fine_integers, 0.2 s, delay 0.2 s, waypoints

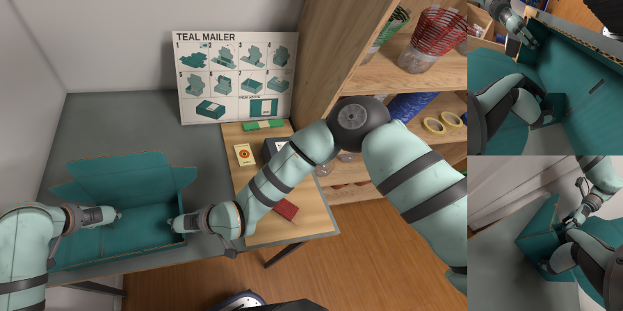R 434 52 29, 38 -1 -93, 30 95 11, 4, tips 8 33 102, 16 48 103, 4 51 103. L 523 221 39, 38 4 -92, 8 99 7, 0, tips 16 -27 92, 16 -40 91, 5 -38 53. Base. Camera 230 78 654, 47 -32 -82, -43 -90 11
43440,5203,2861,4517,27196,769,368,842,3311,10229,1631,4804,10286,353,5075,10254,52283,22088,3936,1267,27515,759,0,1607,-2663,9211,1649,-3988,9057,522,-3757,5280,0,0,0

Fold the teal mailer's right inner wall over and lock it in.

43442,5176,3198,4747,26897,2625,0,1663,5970,8851,1662,3525,9726,366,4712,10101,52260,21938,3820,1375,27541,717,57,1297,-4712,7979,2129,-2386,7337,514,-3854,5369,2,-4,-4
